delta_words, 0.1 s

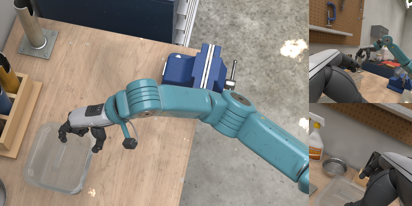R -176 1126 390, -25 92 -29, -95 -18 26, 39, tips 15 9 124, 15 84 125, 7 43 74. L -10 1086 32, 40 53 75, 69 37 -62, 96, tips 15 12 123, 21 -106 124, 4 -106 125. Camera 1366, 0 92 40, 100 0 0

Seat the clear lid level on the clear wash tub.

done
